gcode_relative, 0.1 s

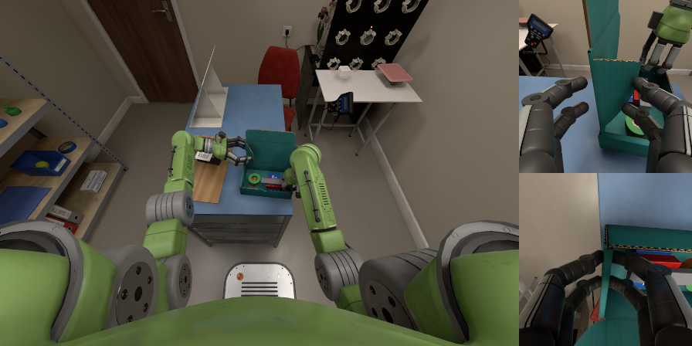R 467 -141 903, 17 -1 -98, 1 100 -1, 3, tips 19 -7 146, 18 12 145, -18 8 145, -18 -11 146. L 584 53 984, 8 -94 -33, -100 -7 -4, 54, tips 19 40 147, 18 -30 146, -18 -30 146, -18 30 146. Base. Head 0 57. Camera 103 0 1569, 54 0 -84, 0 -100 0

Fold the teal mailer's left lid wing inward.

T1 G91 G1 X0.0 Y0.0 Z0.0 A0.0 B0.0 C0.0 S0.0
T2 G91 G1 X0.8 Y12.8 Z0.2 A0.0 B0.0 C0.0 S50.4
T2 M100 (thumb) -0.1 -2.4 -0.1
